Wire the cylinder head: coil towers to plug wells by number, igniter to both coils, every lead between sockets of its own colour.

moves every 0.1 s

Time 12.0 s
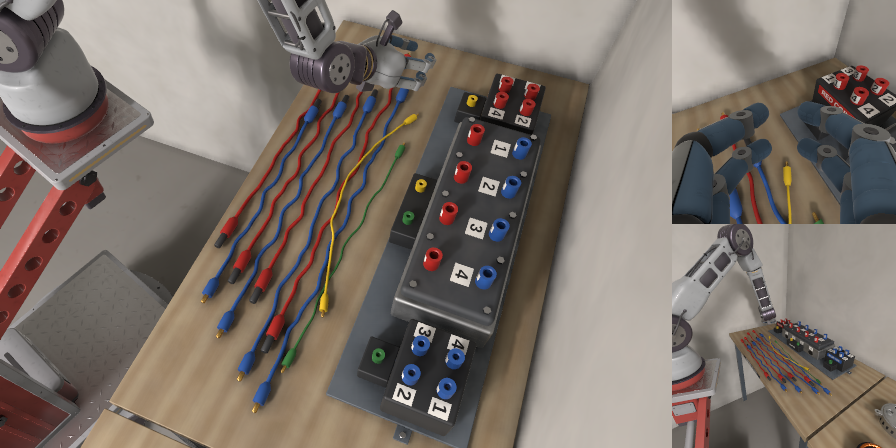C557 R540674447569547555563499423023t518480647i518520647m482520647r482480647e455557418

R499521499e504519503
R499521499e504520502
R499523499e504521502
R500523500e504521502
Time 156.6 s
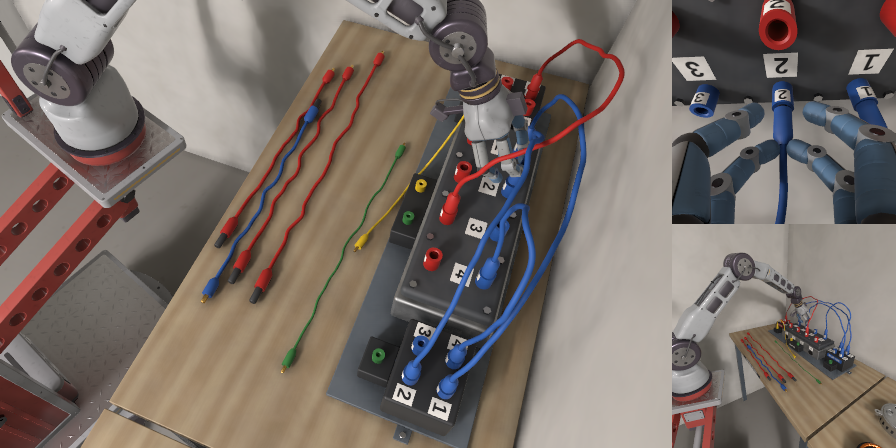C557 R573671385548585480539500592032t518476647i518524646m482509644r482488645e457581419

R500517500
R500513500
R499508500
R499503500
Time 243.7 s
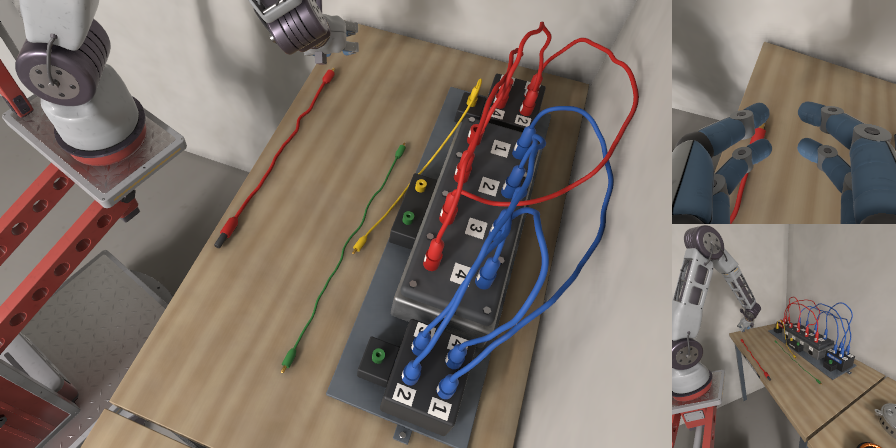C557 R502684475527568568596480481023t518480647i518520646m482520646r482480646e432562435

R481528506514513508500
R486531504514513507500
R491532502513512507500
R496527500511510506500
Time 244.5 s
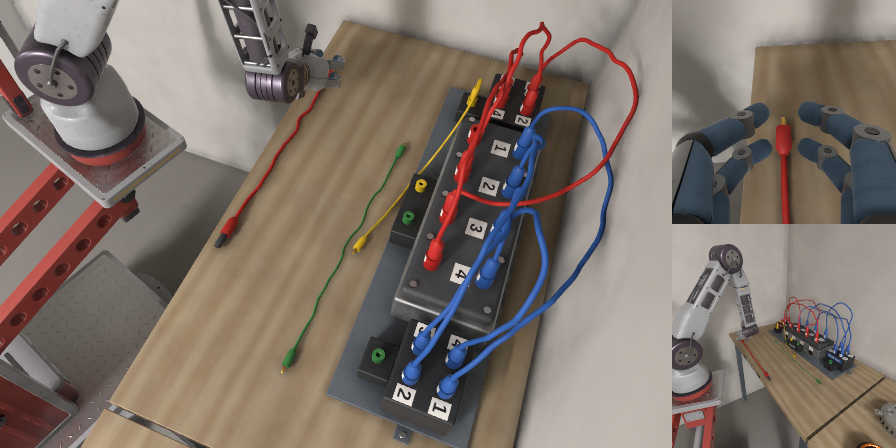C557 R498700477536554576590499457023t518480647i518520646m482520646r482480646e451574431

hold
hold
R500506501t500503500i500497500m500497500r500503500
R499512501500501500500t500504499i500495499m500495499r500505499
R499516501t500516494i500478491m500477491r500523491
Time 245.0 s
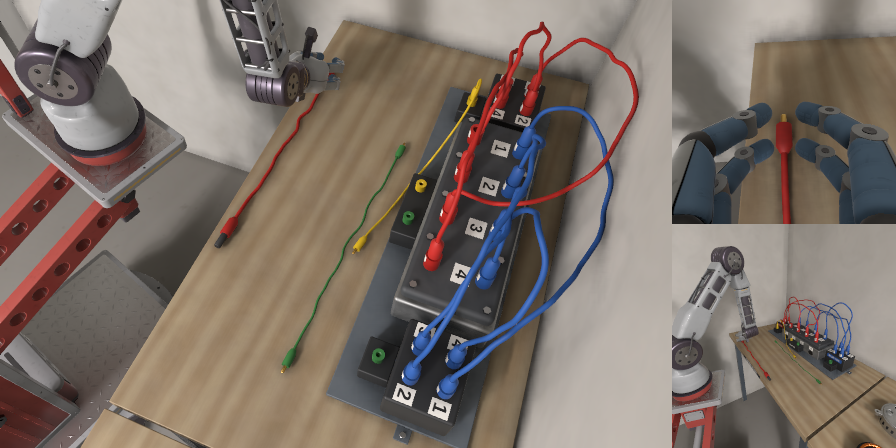C557 R497703477536554575590499457016t518484646i518516646m482516646r482484646e453575432

R500515500t500501500i500499500m500499500r500501500
R501512500t500505499i500493498m500493498r500507498
R500507500t500493503i500509504m500509504r500491504
Ri500506503r500493503
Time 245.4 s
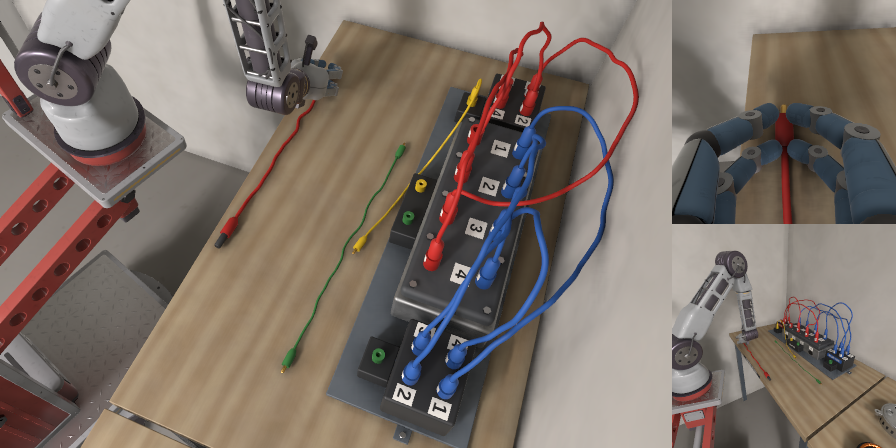C557 R497707477537554575590499457008t518487645i518512645m482512645r482488645e457579431

Rm500507503r500492503
Rm500503501r500496501
Rr500499500
Rr500501500
Rt500492500i500509500m500481492r500519492
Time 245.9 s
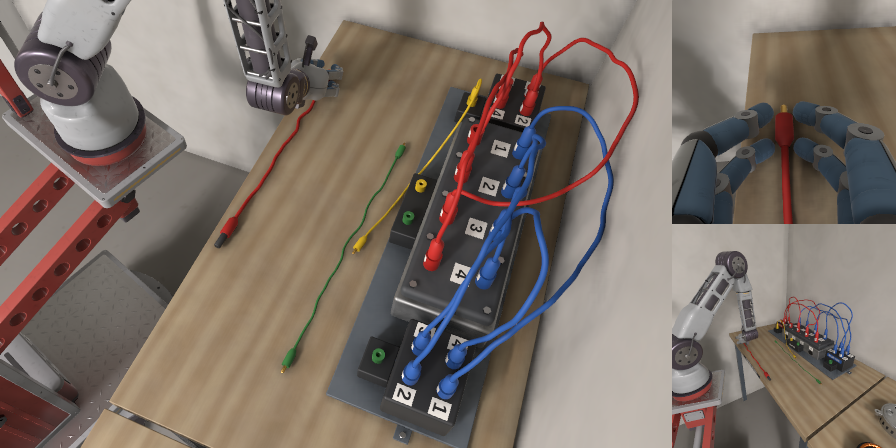C557 R497707477537554575590499457016t518484646i518516647m482516647r482484647e457579431

Rm500480491r500520491
Ri500507500m500480490r500520490
Rm500481490r500519490
Rt500499500
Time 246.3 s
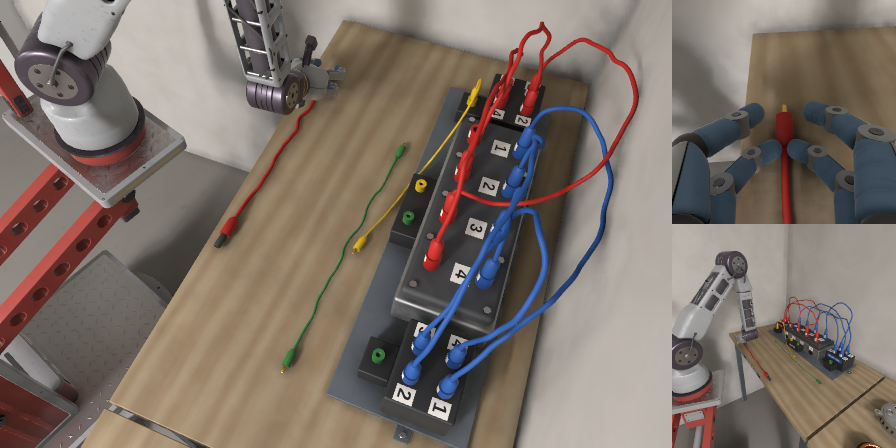C557 R497707477537554575590499457032t518476646i518524647m482510644r482490644e457579431

hold
hold
hold
hold
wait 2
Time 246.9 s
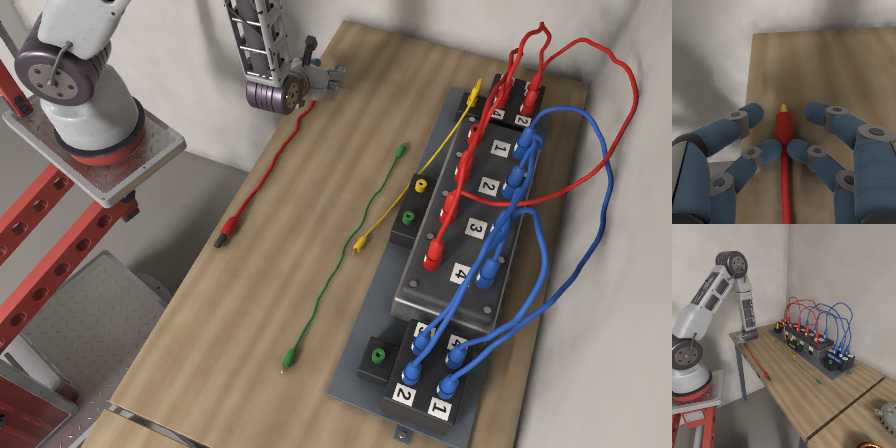C557 R497707477537554575590499457032t518476646i518524647m482510644r482490644e457579431

hold
R500497500
R499492501499500500500
R496479503494500499500
R492466505489500497500
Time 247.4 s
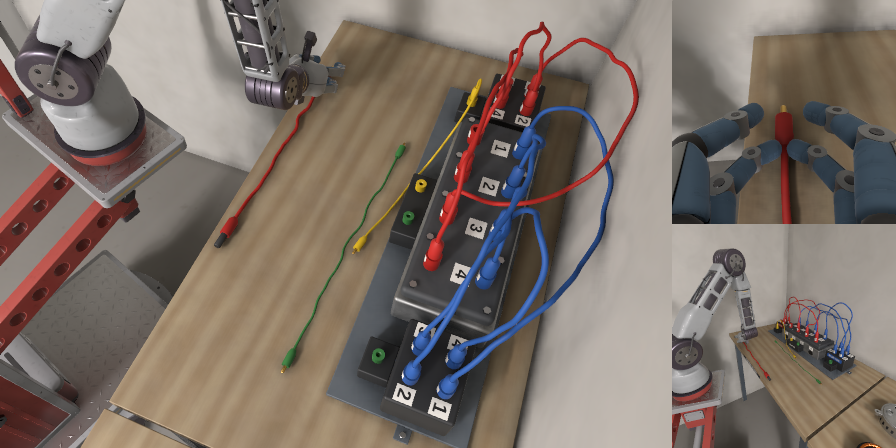C557 R497704477537557574590498457032t518476646i518524647m482510644r482490644e453575433

R487455508484501496500
R485453510481502496500
R484451511480502496500
R486454510481502496500
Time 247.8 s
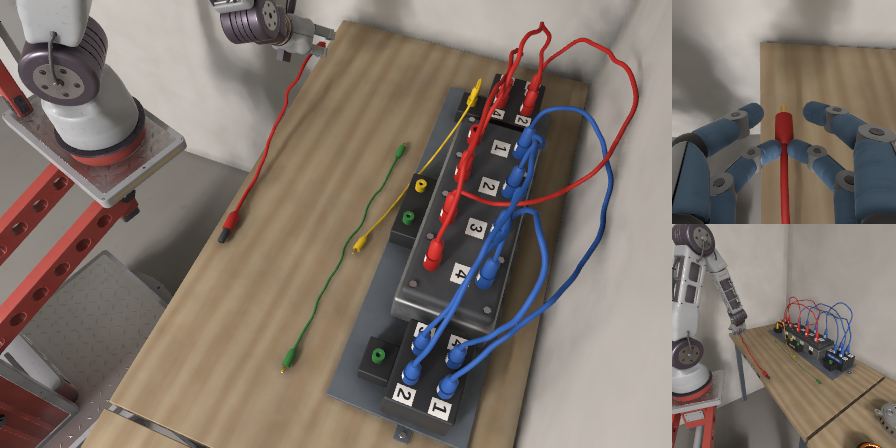C557 R492685481541571557589483458032t518476646i518524647m482510644r482490644e421557440

R495462507484502496500
R506471504486501497500
R512476502487501498500
R515480501489501497500
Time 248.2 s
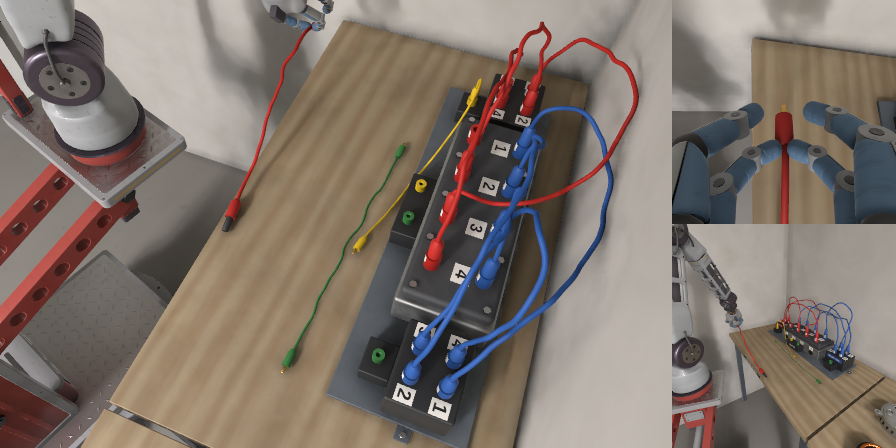C557 R493672482545580541587471461032t518476646i518524647m482510644r482490644e402553441

R517487499490501497500
R519493498491501498500
R519493498491501498500
R519494499490501498500
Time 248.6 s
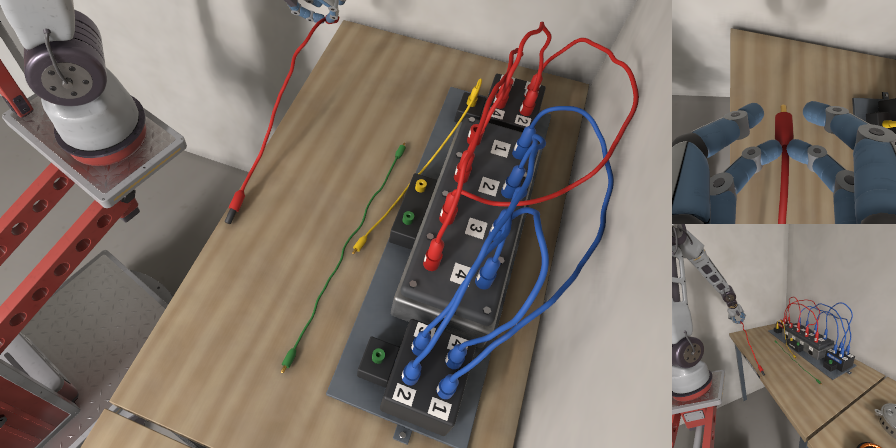C557 R500668481548583530586463464032t518476646i518524647m482510644r482490644e402553442

R521495498490501498500
R523497497489501497500
R524497497489500497500
R528498497487500497500
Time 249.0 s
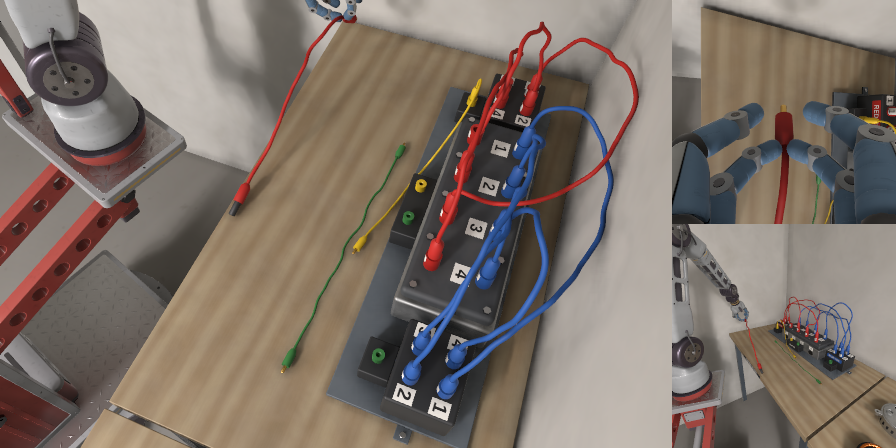C557 R509666480551585517584456470032t518476646i518524647m482510644r482490644e407554444

R537499495484499497500
R543499494481498496500
R546500493480497496500
R546501493479496497500
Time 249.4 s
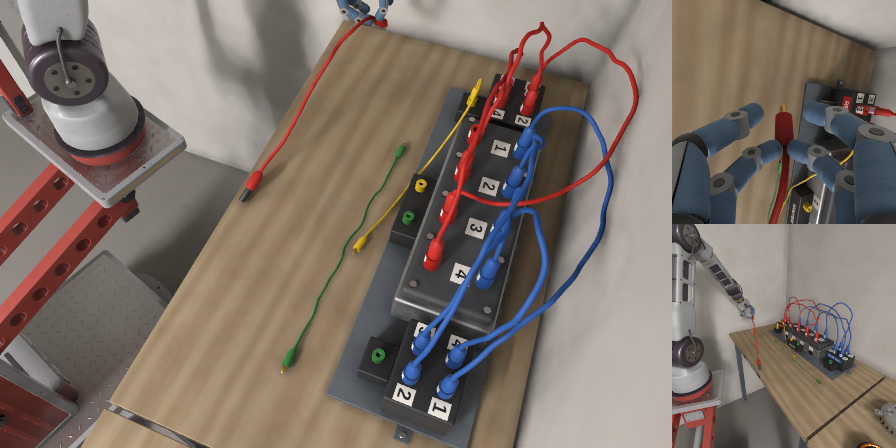C557 R525666477553585498583447484032t518476646i518524647m482510644r482490644e419558450

R546503493479495498500
R545503493480494499500
R545504493481493500500
R544504492482492502500
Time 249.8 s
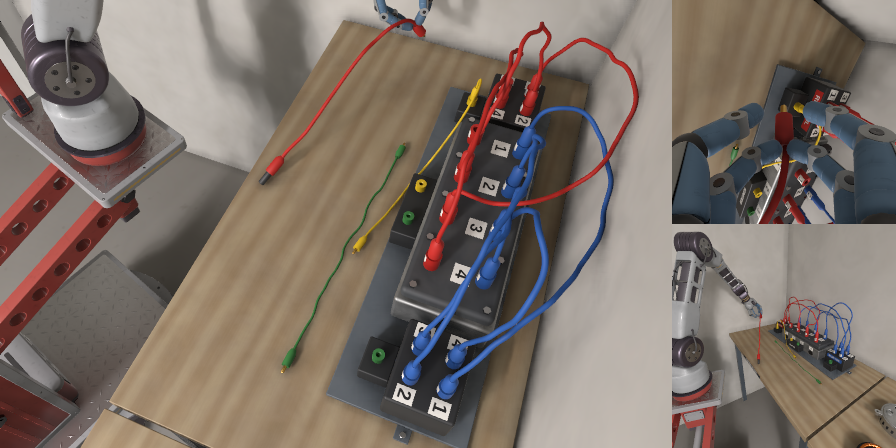C557 R543667473554582480584446506032t518476646i518524647m482510644r482490644e434565456

R544504491482491504500
R544504489483491505500
R543504489484490507500
R541503488485489509500
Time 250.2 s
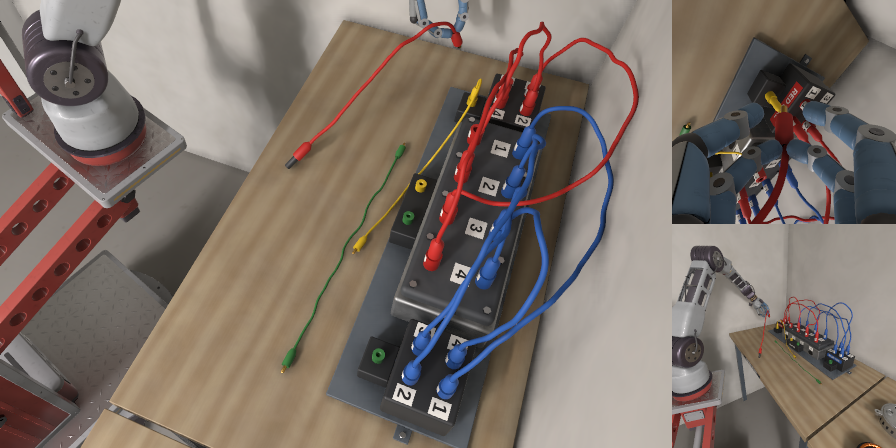C557 R561669468551580468586457529032t518476646i518524647m482510644r482490644e449575460

R540503488487489510500
R539503486488489512500
R537503485490490514500
R534503484491490515500
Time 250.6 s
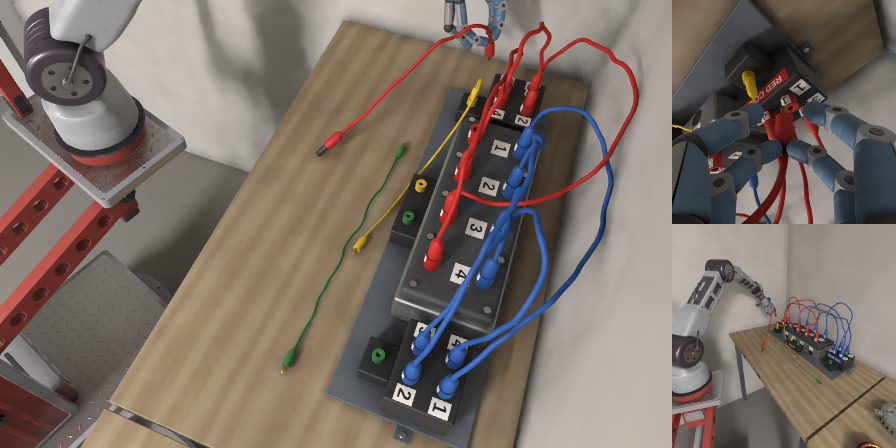C557 R576671462542582462586479547032t518476646i518524647m482510644r482490644e463589460

R530503484493491515500
R523503485495493514500
R515503488497495510500
R508501493498497506500
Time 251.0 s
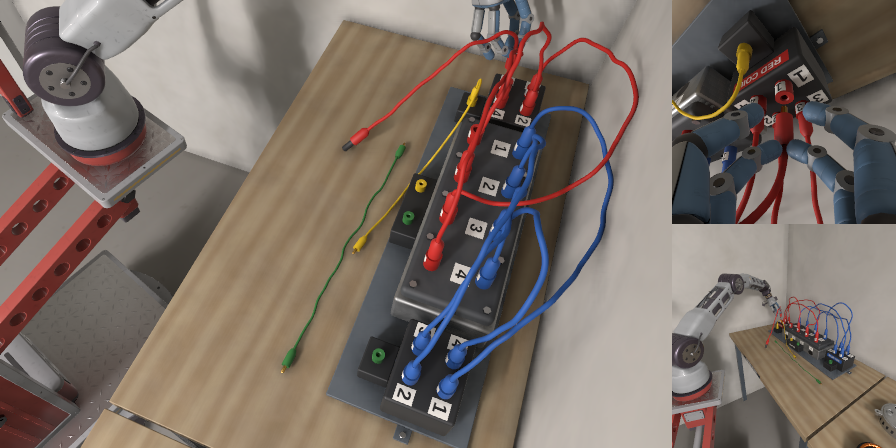C557 R585672455529587460583498556032t518476646i518524647m482510644r482490644e475604459

hold
hold
R500499500
hold
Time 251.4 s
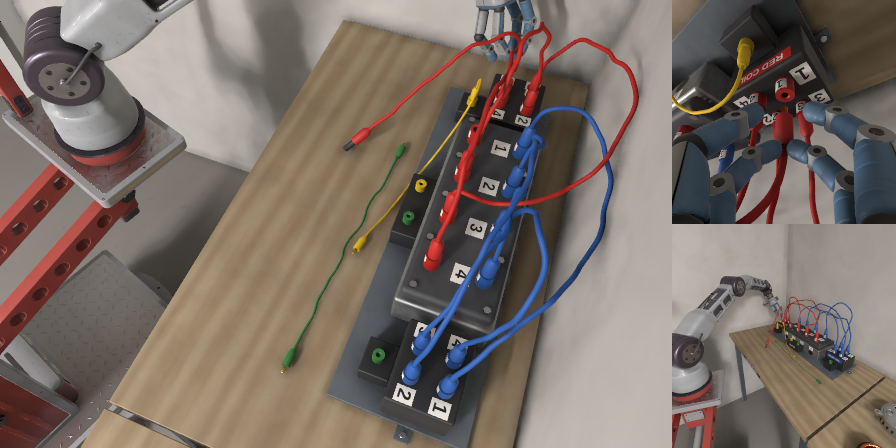C557 R586672454528587460582500557032t518476646i518524647m482510644r482490644e476607458

hold
R500502501
R500504502
R499507502
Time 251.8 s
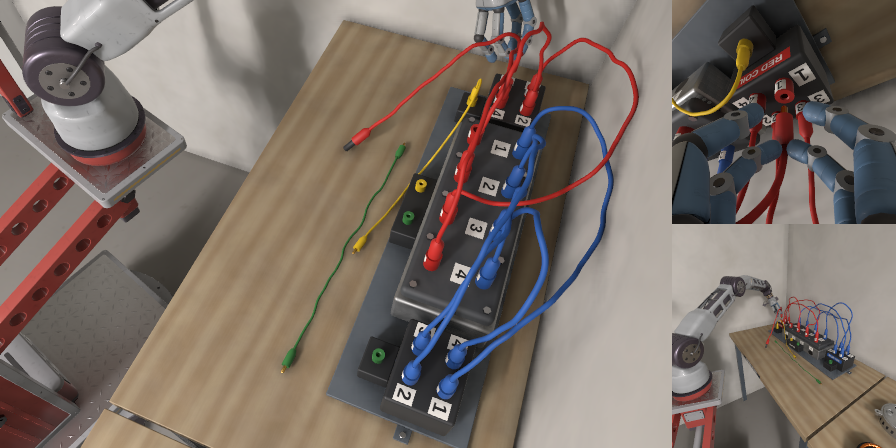C557 R586673455528587460582500557032t518476646i518524647m482510644r482490644e477607459

R499508502
R500509501
R500509500
R500511499
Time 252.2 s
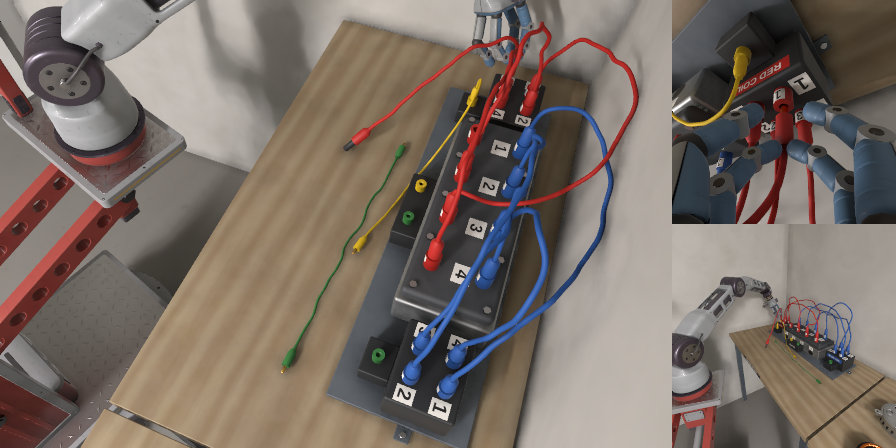C557 R586676455528587459582500557032t518476646i518524647m482510644r482490644e477607459

R500513500
R500513500
R500513500
R500513500501500501500
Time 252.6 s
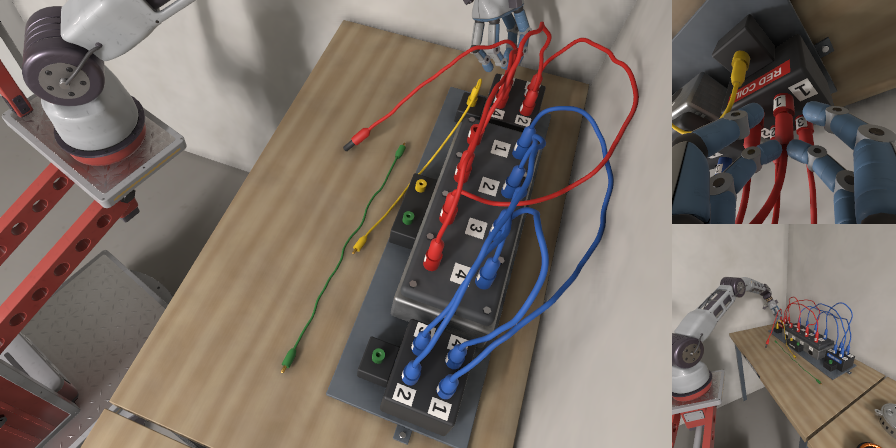C557 R586679455529587459582500557032t518476646i518524647m482510644r482490644e477608459

R500515500
R500514500
hold
R499507500
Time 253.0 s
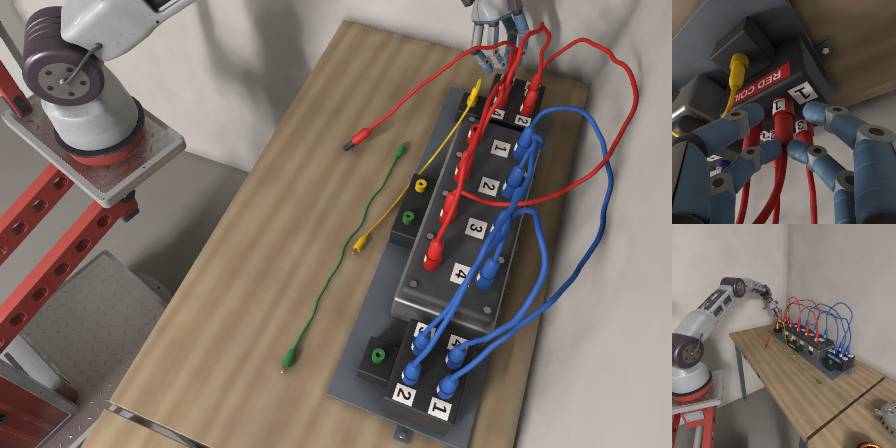C557 R586680455529587459582500557032t518476646i518524647m482510644r482490644e477608459

R499503500
R500500500
R500498500
R499497500
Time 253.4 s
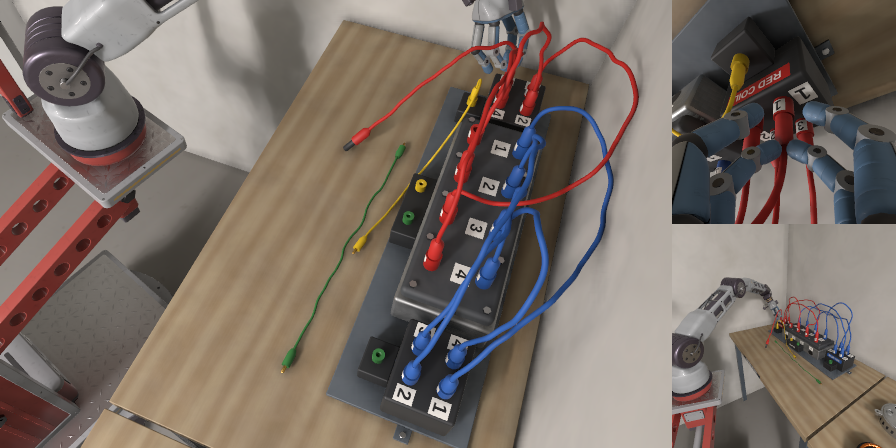C557 R586680455528587460582500557032t518476646i518524647m482510644r482490644e477608459

hold
hold
R500498500
hold
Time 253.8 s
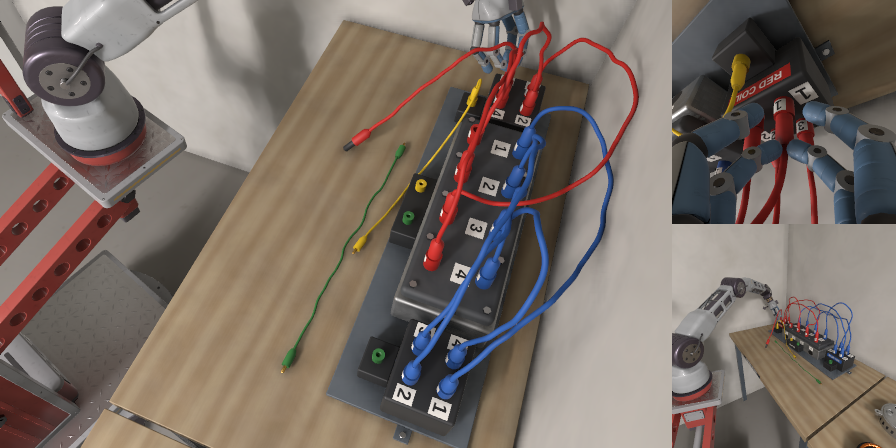C557 R586680455528587460582500557032t518476646i518524647m482510644r482490644e477608459

hold
Rt500503500i500496500m500505502r500495502
Rt500502500i500497499m500503502r500498502
R499498501t500506498i500490497m500496499r500504499
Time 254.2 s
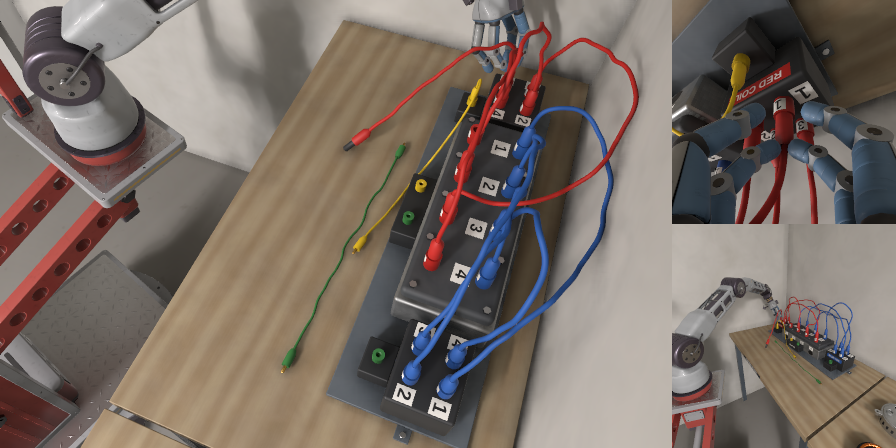C557 R586680455528587460582500557028t518478646i518522647m482512645r482488645e477608459

R498500502t500502500i500498500m500509501r500491501
R496500506m500509501
R493499510m500509501r500490501
R486497515500497502500r500496501
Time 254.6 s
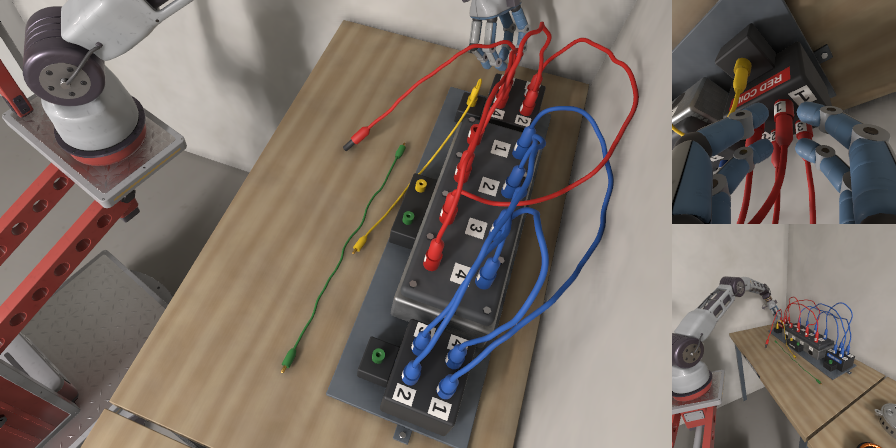C557 R584679457528587460582500557024t518480646i518520646m482519646r482481646e476607460

R477495517502493505500m500501500r500499500
R467494512503488508500
R461497498504485510500
R458500486504484512500
